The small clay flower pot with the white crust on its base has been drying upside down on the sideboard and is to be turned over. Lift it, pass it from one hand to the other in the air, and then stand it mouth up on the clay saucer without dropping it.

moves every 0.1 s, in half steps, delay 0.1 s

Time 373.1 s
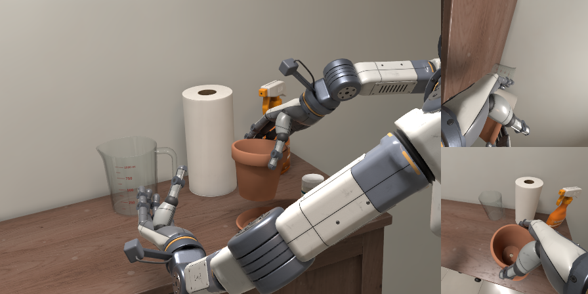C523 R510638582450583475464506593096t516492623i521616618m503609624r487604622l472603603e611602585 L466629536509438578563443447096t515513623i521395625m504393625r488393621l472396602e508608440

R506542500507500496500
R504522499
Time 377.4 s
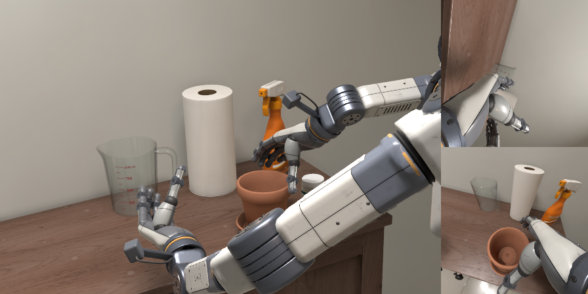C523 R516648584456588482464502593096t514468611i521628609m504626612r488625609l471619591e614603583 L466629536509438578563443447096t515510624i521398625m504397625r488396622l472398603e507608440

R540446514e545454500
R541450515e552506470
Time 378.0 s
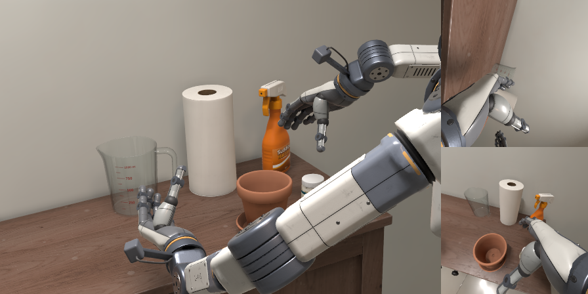C523 R532631590457588481464502593096t515469612i521625611m504626612r488626609l471619591e630595578 L466629536509438578563443447096t515510624i521398625m504397625r488396622l472398603e507608440

R516486510
hold
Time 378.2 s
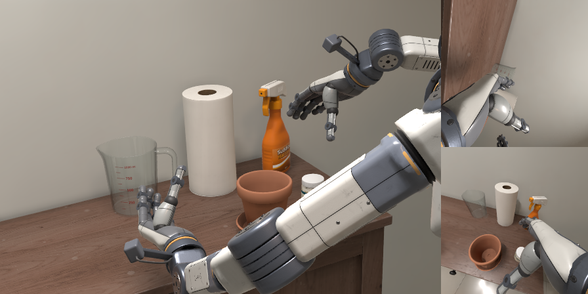C523 R536627592456588482464502593096t515469612i521625611m504626612r488626609l471619591e634596575 L466629536509438578563443447096t515510624i521398625m504397625r488396622l472398603e507608440

R499500501
hold
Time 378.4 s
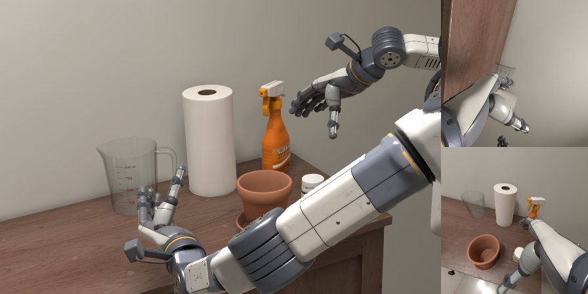C523 R536627593457588482464501593096t515469612i521625611m504626612r488626609l471619591e634596575 L466629536509438578563443447096t515510624i521398625m504397625r488396622l472398603e508608440

hold
R500500500
R499502499
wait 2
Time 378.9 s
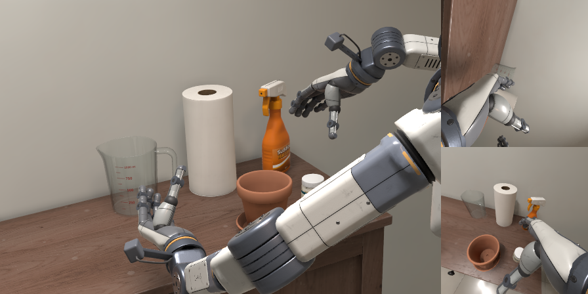C523 R536627593457588482464501593096t515469612i521625611m504626612r488626609l471619591e634596575 L466629536509438578563443447096t515510624i521398625m504397625r488396622l472398603e507608440

hold
hold
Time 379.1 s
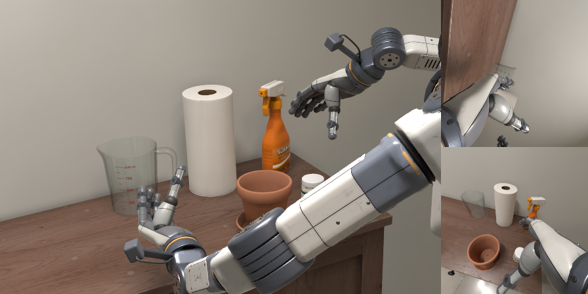C523 R536627592456588482464501593096t515469612i521625611m504626612r488626609l471619591e634596575 L466629536509438578563443447096t515510624i521398625m504397625r488396622l472398603e507608440

hold
hold
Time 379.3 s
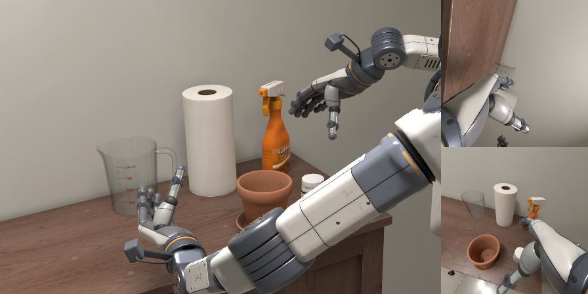C523 R536627592456588482464501593096t515469612i521625611m504626612r488626609l471619591e634596575 L466629536509438578563443447096t515510624i521398625m504397625r488396622l472398603e507608440

hold
hold
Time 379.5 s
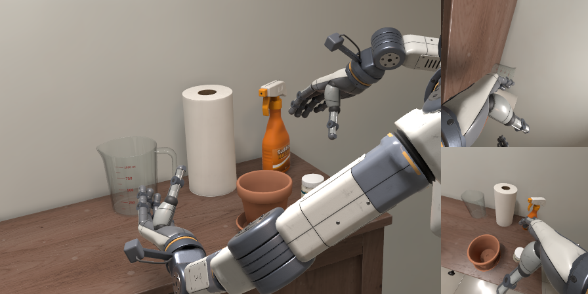C523 R536627592456588482464501593096t515469612i521625611m504626612r488626609l471619591e634596575 L466629536509438578563443447096t515510624i521398625m504397625r488396622l472398603e507608440

hold
hold
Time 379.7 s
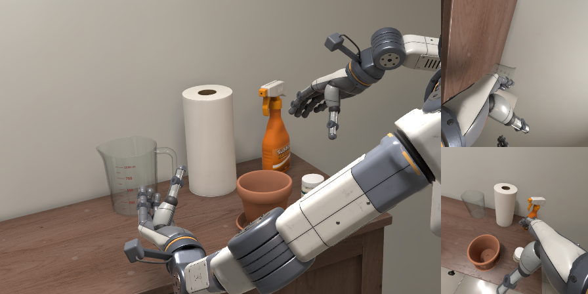C523 R536627592456588482464501593096t515469612i521625611m504626612r488626609l471619591e634596575 L466629536509438578563443447096t515510624i521398625m504397625r488396622l472398603e507608440

done
